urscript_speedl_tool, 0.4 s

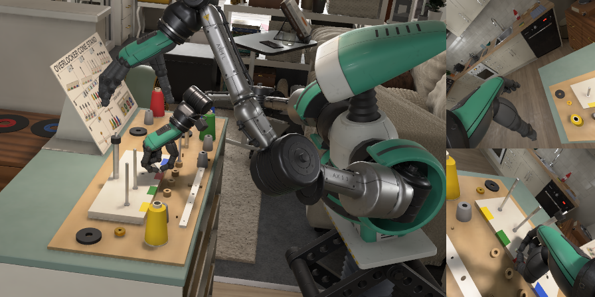R -120 711 1328, 1 100 -1, -95 0 -32, 0, tips 18 36 106, 19 54 108, 7 44 65, -10 41 57, -21 41 52. L -132 375 997, 0 100 0, 99 0 15, 96, tips 15 12 123, 21 -106 124, 4 -106 125, -13 -107 122, -28 -104 102. Base. Camera 1627, 3 43 90, 100 -8 0

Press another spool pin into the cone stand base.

speedl(in_tool([-0.014, 0.000, -0.029, -0.01, -0.02, 0.00]), a=5) # right
rq_move(255) # right
set_thumb([-0.002, -0.004, 0.002]) # right
set_index([0.000, 0.000, 0.000]) # right
set_middle([0.000, 0.000, 0.004]) # right
set_ring([-0.002, 0.002, -0.001]) # right
set_little([-0.001, 0.000, 0.003]) # right
speedl(in_tool([0.000, 0.000, 0.000, 0.00, 0.00, 0.00]), a=5) # left
rq_move(0) # left
set_thumb([0.000, 0.000, 0.000]) # left
set_index([0.000, 0.000, 0.000]) # left
set_middle([0.000, 0.000, 0.000]) # left
set_ring([0.000, 0.000, 0.000]) # left
set_little([0.000, 0.000, 0.000]) # left
set_base([0.000, 0.000, 0.000])
